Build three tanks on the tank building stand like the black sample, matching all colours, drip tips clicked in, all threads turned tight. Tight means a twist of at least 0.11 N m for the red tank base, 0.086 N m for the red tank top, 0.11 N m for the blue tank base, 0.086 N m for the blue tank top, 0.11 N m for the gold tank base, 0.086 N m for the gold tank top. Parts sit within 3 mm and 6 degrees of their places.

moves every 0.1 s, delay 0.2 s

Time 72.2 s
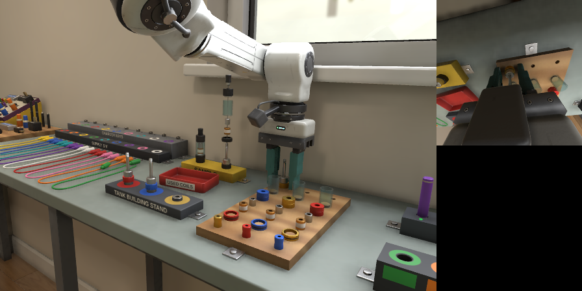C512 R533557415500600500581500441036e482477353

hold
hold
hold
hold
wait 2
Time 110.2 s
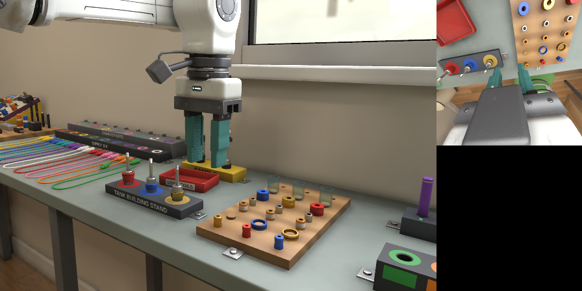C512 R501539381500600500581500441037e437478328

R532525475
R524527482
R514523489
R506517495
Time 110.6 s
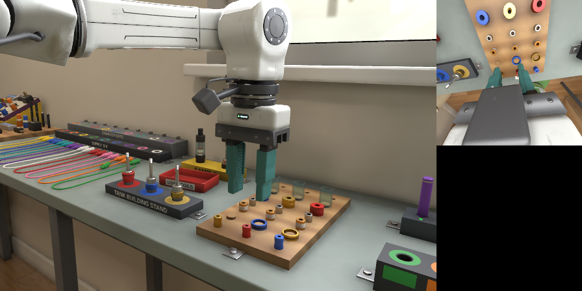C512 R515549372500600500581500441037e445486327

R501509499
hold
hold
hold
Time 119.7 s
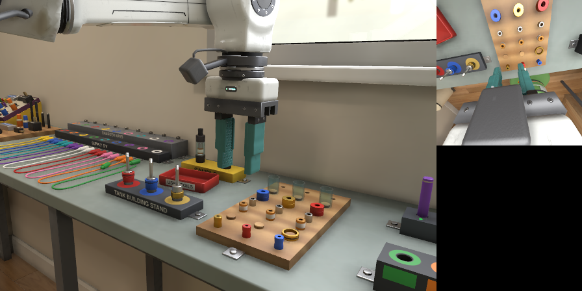C512 R513539373500600500581500441037e442482330

R528526478
R520528484
R511523491
R505516496e504504498
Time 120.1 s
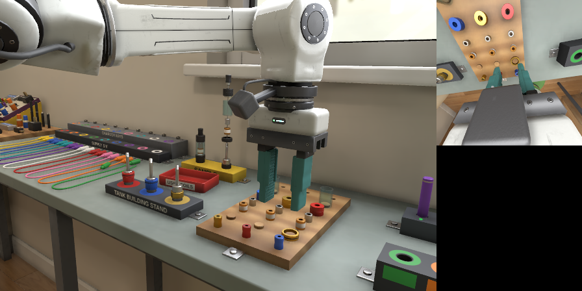C512 R525549364500600500581500441037e450489329

R501508499
R500503500
hold
hold
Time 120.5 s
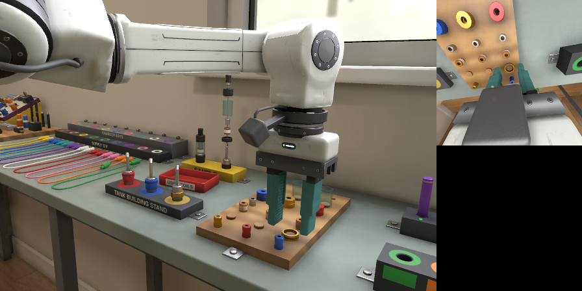C512 R526554363500600500581500441037e451490328

hold
R500504500
R500508500
R500509500
R500506500
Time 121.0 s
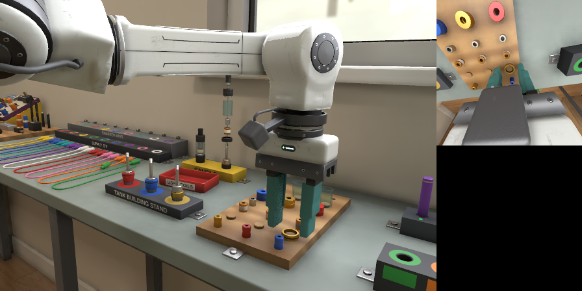C512 R526556363500600500581500441037e452491328

hold
hold
R499500500500500500483
hold
hold
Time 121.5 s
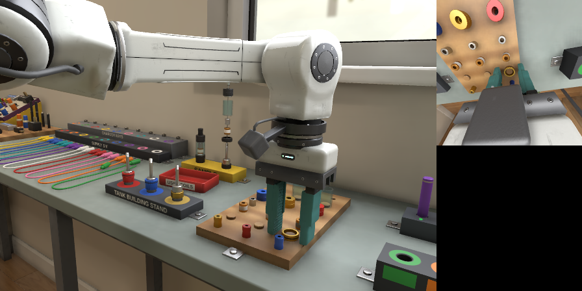C512 R526557363500600500581500441037e452491327

hold
hold
hold
hold
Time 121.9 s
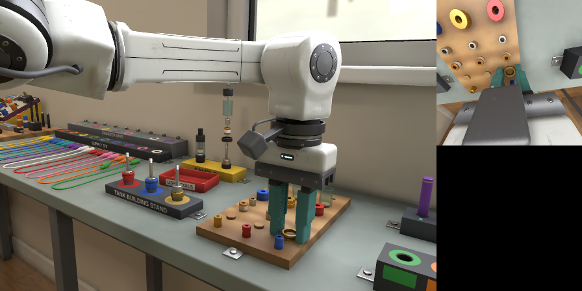C512 R526557363500600500581500441023e452491327

hold
R500488500500500500496
R499476501
R491466507
R481463514500500500500
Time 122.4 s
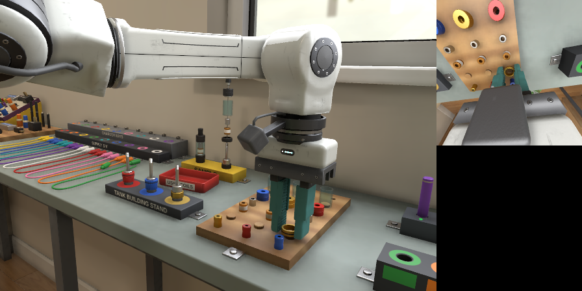C512 R526553363500600500581500441023e451490328

R469468523
R462477529
R457485533e476480499
R455490534e478481498
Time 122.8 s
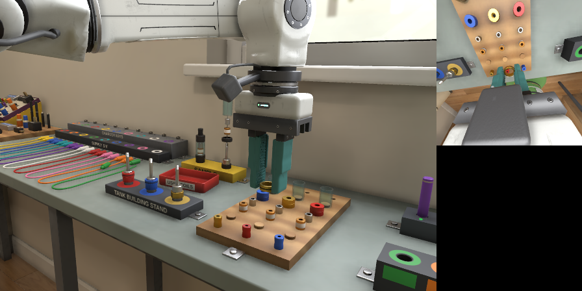C512 R514540371500600500581500441023e443483329

R455494534e481483497
R456497533e485486497
R460501530e489489498
R466503526e492492499
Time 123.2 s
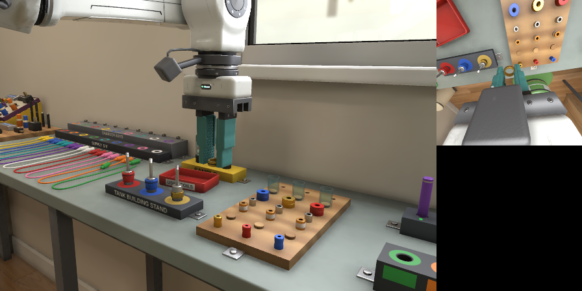C512 R495537385500600500581500441023e435475328

R476505518
R485506511
R493505505
hold
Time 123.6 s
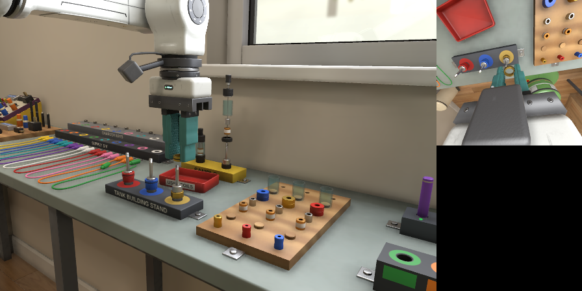C512 R484539392500600500581500441023e433473328

hold
hold
R501502499
R501506499
R501511500
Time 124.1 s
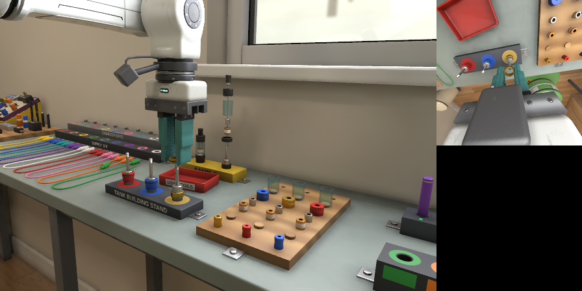C512 R483540393500600500581500441023e433474327

R500515500
R500516500
R500515500
R500511500
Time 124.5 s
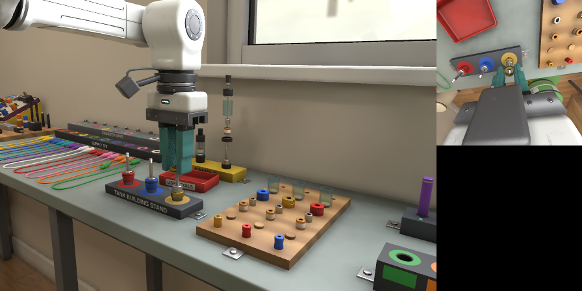C512 R483545393500600500581500441023e434476327

R500507499
R500504499
R500503500
R500503500
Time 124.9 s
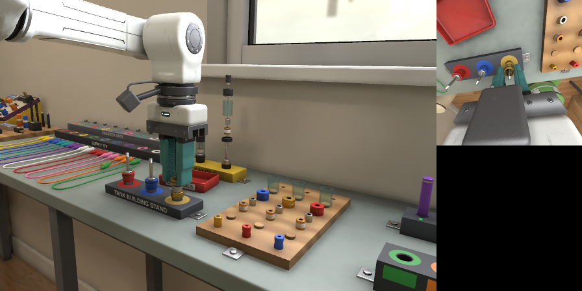C512 R483549393500600500581500441023e435478326

R500503500
hold
hold
hold
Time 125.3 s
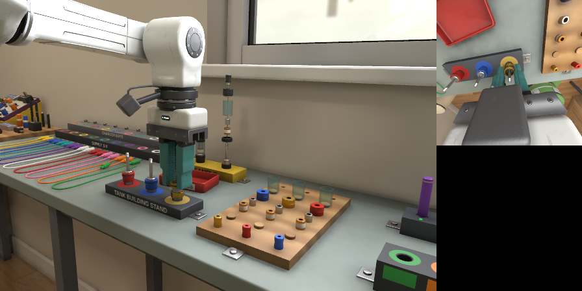C512 R483550393500600500581500441023e436478326

R500502500
R500505500
R500506500
hold
R500501499
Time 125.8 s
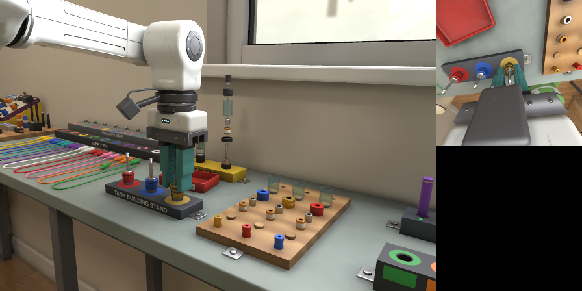C512 R483552393500600500581500441023e436479326

hold
R500500500
hold
hold
R500500500500500500514
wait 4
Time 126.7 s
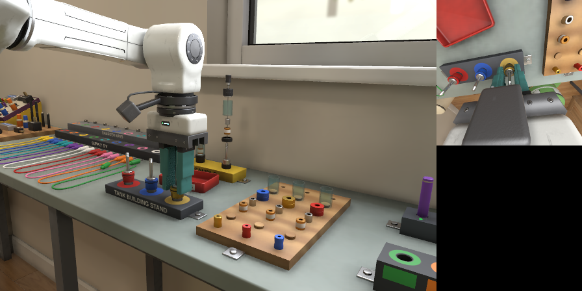C512 R483552393500600500581500441023e436479326

hold
hold
hold
hold
